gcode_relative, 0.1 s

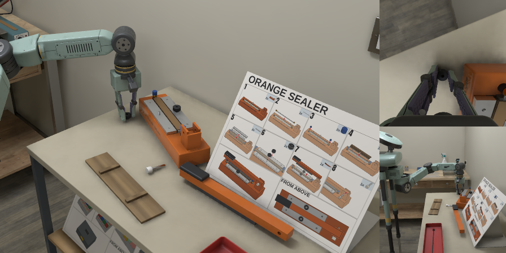R 738 33 865, 0 0 -100, 92 -39 0, 22. Base. Camera -86 -970 1630, 63 56 -53, 68 -73 3

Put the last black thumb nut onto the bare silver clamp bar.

G91 G1 X0.5 Y-3.5 Z13.5 A0.0 B0.0 C1.0 S16.5
